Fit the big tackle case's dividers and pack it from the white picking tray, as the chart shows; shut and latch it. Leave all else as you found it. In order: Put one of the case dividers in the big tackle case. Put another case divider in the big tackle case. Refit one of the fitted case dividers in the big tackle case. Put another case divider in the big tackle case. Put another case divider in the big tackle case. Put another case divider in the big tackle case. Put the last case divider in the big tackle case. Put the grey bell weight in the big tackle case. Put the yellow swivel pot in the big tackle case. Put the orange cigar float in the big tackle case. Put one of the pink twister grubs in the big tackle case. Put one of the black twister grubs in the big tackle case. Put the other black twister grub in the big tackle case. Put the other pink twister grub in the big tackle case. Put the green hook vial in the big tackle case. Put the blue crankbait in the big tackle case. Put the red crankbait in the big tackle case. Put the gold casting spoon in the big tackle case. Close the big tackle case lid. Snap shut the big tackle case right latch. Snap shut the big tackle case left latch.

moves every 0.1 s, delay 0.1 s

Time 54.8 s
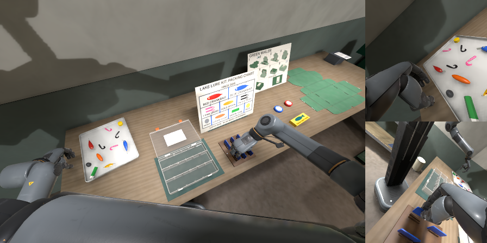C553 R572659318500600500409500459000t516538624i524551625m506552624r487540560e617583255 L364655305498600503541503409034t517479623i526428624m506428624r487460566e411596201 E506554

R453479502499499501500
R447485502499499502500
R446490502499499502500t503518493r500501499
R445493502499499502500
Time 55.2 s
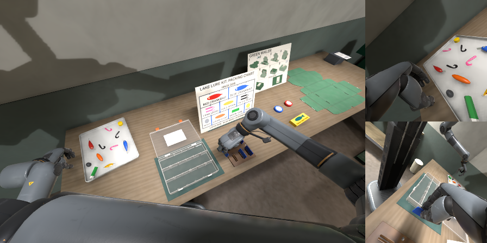C553 R551651318498600499409498458000t516538624i524551625m506552625r487541558e615583260 L364655305498600503541503409034t517479623i526428624m506428624r487460566e411596201 E506554

R445494502499499502500e477516520
R444495502499499502500
R445496502499499502500
R445496502500499502500
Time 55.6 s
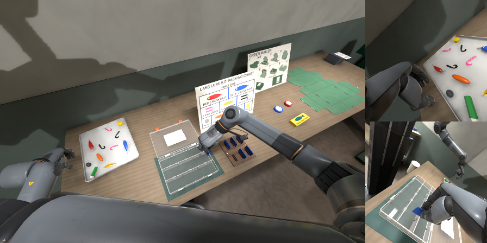C553 R527649319496600497410495456000t516538624i524551625m506552625r487542557e605589269 L364656305498600503541503409034t517479623i526428624m506428624r487460566e411596201 E506554

R449496502500499502500
R454497501
R462501501
R471506501500500501500
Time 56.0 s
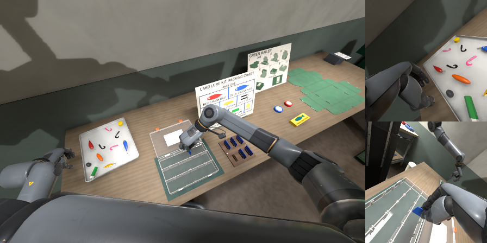C553 R506648320495600496411493455000t516538624i524551625m506552625r487542557e594593278 L364656305498600503541503409034t517479623i526428624m506428624r487460566e411596201 E506554

R481510500
R492511500
R498510500
R501508500
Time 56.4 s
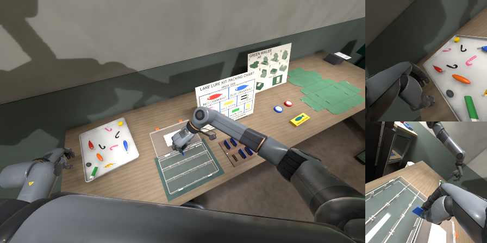C553 R499652320494600496411493455000t516538624i524551625m506552625r487542557e587595281 L364656305499600503541503409034t517479623i526428624m506428624r487460566e411596201 E506554

R501505500
hold
hold
hold
R510506499501506500500
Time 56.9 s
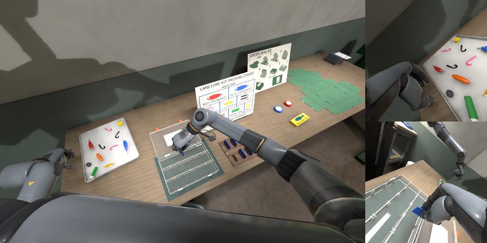C553 R499654320494600496411493455000t516538624i524551625m506552625r487542557e586596280 L364656305499600503541503409034t517479623i526428624m506428624r487460566e411596201 E506554

R519512499502511500500
R516511499501509500500t504518493i500494497r500501499
R506505500
R500506501
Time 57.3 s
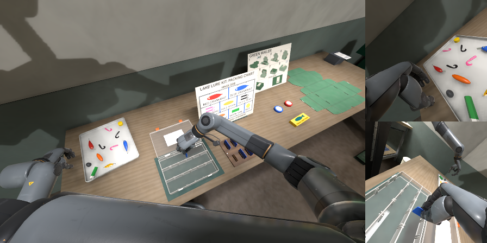C553 R504657320494600498407493465000t516538624i524551625m506552625r487542557e591597275 L364655305499600503541503409034t517479623i526428624m506428624r487460566e411596201 E506554

R498508501
R498509500
R500507500
R501504500
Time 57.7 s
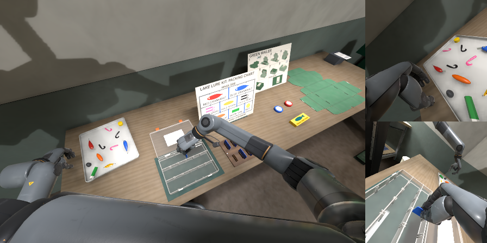C553 R504660320494600498407493465000t517538624i524551625m506552625r486543556e591598275 L365656305499600503541503409034t517479623i526428624m506428624r487460566e412596201 E506554

hold
hold
R499507499501500499500
R499513499
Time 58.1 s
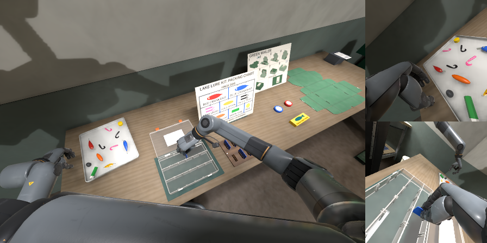C553 R504662320494600498407493465000t517538624i524551625m506552625r486543556e590598275 L364656305498600503541503409034t517479623i526428624m506428624r487460566e411596201 E506554

R500515499
R500513499
R500510499
R500507499t503514495i500498499m500495498
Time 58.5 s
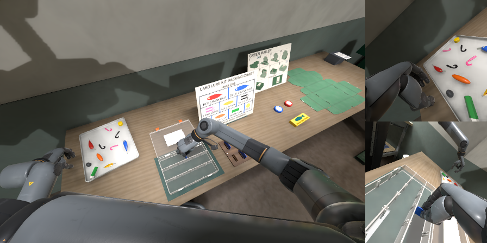C553 R504667320494600499407494465000t517538624i524551625m506552625r486543556e588599274 L364656305499600503541503409034t517479623i526428624m506428624r487460566e411596201 E506554

Rt501505499i500499500m500498500
R501501500t500499500i500501500m500501500
Rt500499500
R501501500t500498500i500502501m500502500
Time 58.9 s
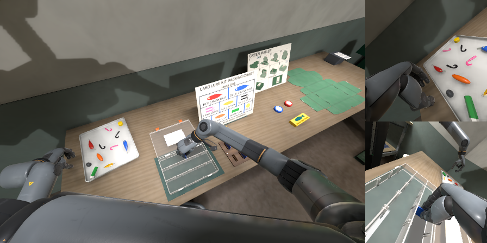C553 R504668320494600499407494465000t516537624i524551625m506553625r486543556e588600274 L364656305499600503541503409034t517479623i526428624m506428624r487460566e411596201 E506554

Rt500499500i500504501m500503500
Rt501496499i501507500m500506499r500499502
Rt501493499i501511499m500508500r500499505
Rt501495499i501511500m500506500r500499505
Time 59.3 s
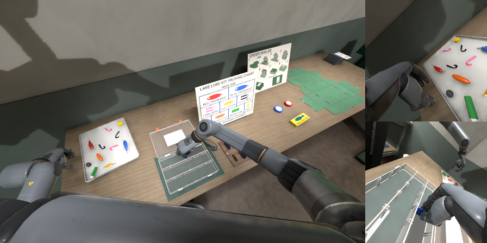C553 R504669320494600499406494465004t516534624i524553626m506556624r486543557e588600274 L364656305499600503541503409034t517479623i526428624m506428624r487460566e411596201 E506554

Rt500499500i501508500r500499505
R500498500t500502500i500502500r500499505
R500492500r500499505
R501484501500499500500
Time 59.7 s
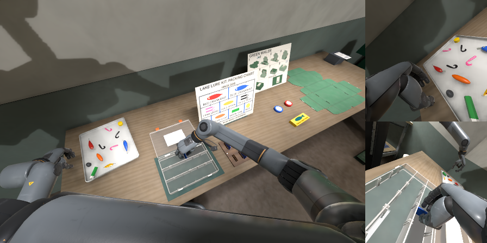C553 R504669320494600499407494465016t517530623i525563625m506562624r487541563e588600274 L364656305499600503541503409034t517479623i526428624m506428624r487460566e411596201 E506554

R506477501
R513474503500499499500
R527481507e516491497
R540489511500499499500e518491493
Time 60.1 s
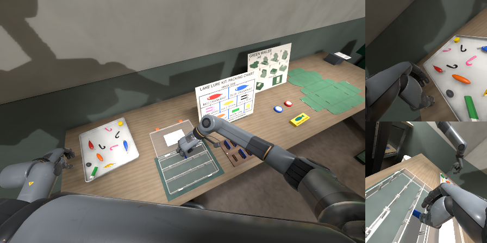C553 R507660321495600499407495464014t517531623i525562625m506562624r487541567e592597275 L364656305499600503541503409034t517479623i526428624m506428624r487460566e411596201 E506554

R549498512500499499500e519491492
R551502513500498498500e517491493
R550504512
R550504513500499499500
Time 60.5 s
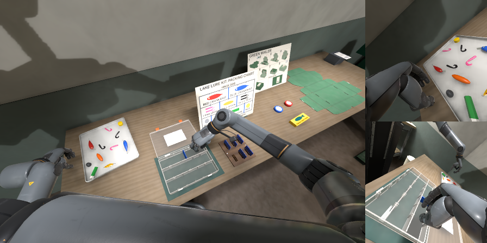C553 R526657326497600500408497462014t517531623i525562625m506562624r487541567e600593272 L364656305499600503541503409034t517479623i526428624m506428624r487460566e411596201 E506554

R550505513500499498500
R549504513500498498500
R545503512
R540503511500499499500
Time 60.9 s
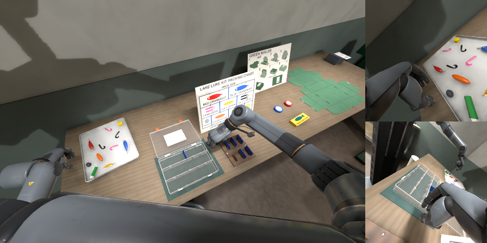C553 R547659331498600499408498460014t517531623i525562625m506562624r487541567e605589270 L364656305499600503541503409034t517479623i526428624m506428624r487460566e411596201 E506554

R533503509
R527502507500499499500
R520501505
R514501503
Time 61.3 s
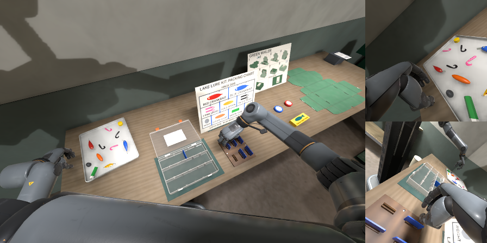C553 R562660335499600499409499459014t517531623i525562625m506562624r487541567e606587271 L364656305499600503541503409034t517479623i526428624m506428624r487460566e411596201 E506554

R507501502501500499500
R502500501
hold
hold
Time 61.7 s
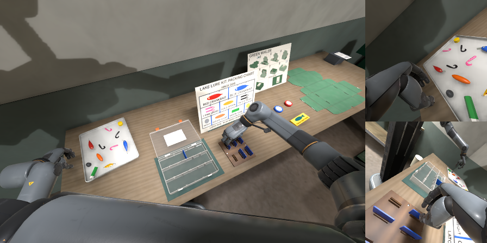C553 R566660336500600500409500459014t517531623i525562625m506562624r487541567e607586271 L364656305499600503541503409034t517479623i526428624m506428624r487460566e411596201 E506554

R500506500t500501500i500499500m500499500
R500512501t500503499i500498499m500498499
R499514501t500501500i500499500m500499500
R499512501t500504499i500498499m500498499
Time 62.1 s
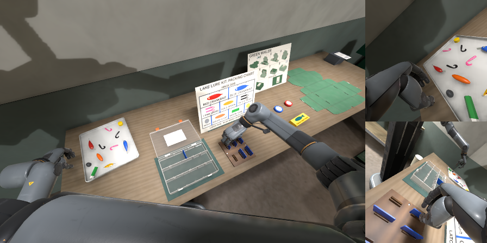C553 R566663336500600500409500459012t517532623i525561624m506561624r487541567e606587271 L364656305499600503541503409034t517479623i526428624m506428624r487460566e411596201 E506554

R500510500t501508498i500496499m500496499r500500497
R501508500t501513496i499493498m500494498
Rr500500497
Rt499492503i500504502m500504502r500500502
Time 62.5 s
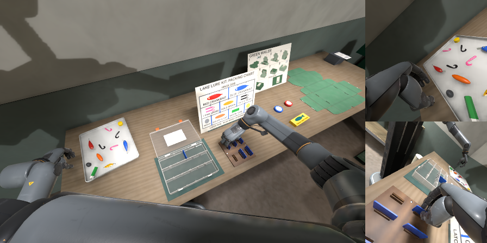C553 R566667336500600500409500459001t518540621i524557623m506557623r487541564e604588272 L364656305499600503541503409034t517479623i526428624m506428624r487460566e411596201 E506554

Rt499493502i500504501m500502501
Rt500500501i500501500m500499500r500500501
Rt501511497i500494498m500493498r500500497
Rt500500501i500500501m500499501r500500501
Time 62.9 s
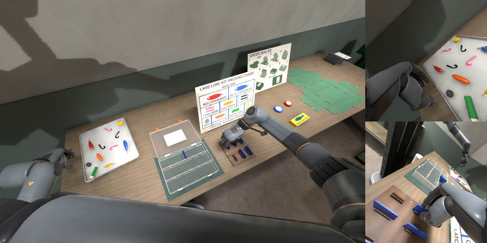C553 R566668336500600500409500459006t517536623i525559624m506558624r487541566e604588272 L364656305499600503541503409034t517479623i526428624m506428624r487460566e411596201 E506554

Rt499498501i500499501m500500501
Rt500499500i500502500
Rt501508497i500496498m500496498r500500498
Rt502514495i500494498m500493497r500500497
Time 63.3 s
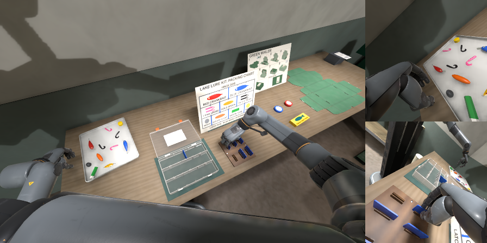C553 R566668336500600500409500459002t517538623i524557624m506556624r487541566e604588272 L364656305499600503541503409034t517479623i526428624m506428624r487460566e411596201 E506554

Rt500496501i500498501m500501500r500500501
Rt500498501i500502501m500499500r500500502
Rt500504498i500500499m500497498r500500499
Rt501513496i500496498m500493497r500500497
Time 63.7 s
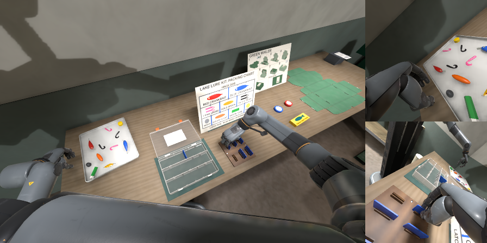C553 R566668336500600500409500459001t517538623i524556624m506556624r487540566e604588272 L364656305499600503541503409034t517479623i526428624m506428624r487460566e411596201 E506554

Rt501513495i500495498m500493497
Rt501511496r500500497
Rm500493497r500500497
hold
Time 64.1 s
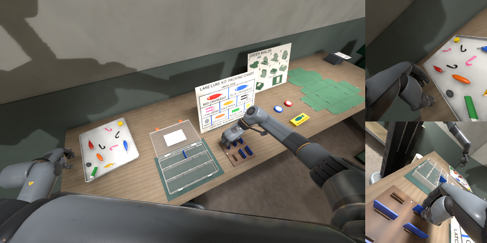C553 R566668336500600500409500459000t517541622i524556623m506555624r487540563e604588272 L364656305499600503541503409034t517479623i526428624m506428624r487460566e411596201 E506554

Rr500500497
R500499500
R500493500
R499486499r500501498
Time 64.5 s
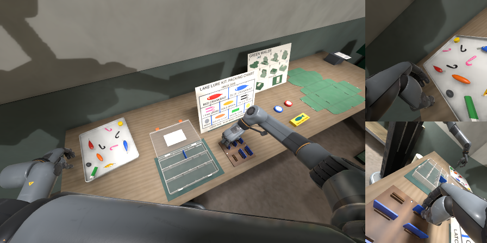C553 R566668336500600500409500459000t517541622i524556623m506555624r487541559e604588272 L364656305499600503541503409034t517479623i526428624m506428624r487460566e411596201 E506554

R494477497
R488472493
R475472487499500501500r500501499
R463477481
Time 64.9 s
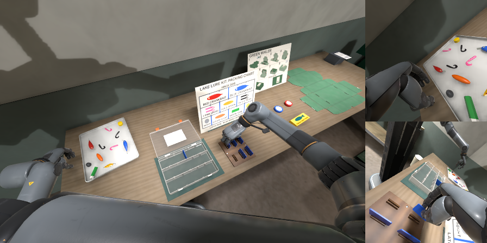C553 R563659335500600501409500459000t517541622i524556624m506554623r487541557e608585270 L364656305499600503541503409034t517479623i526428624m506428624r487460566e411596201 E506554

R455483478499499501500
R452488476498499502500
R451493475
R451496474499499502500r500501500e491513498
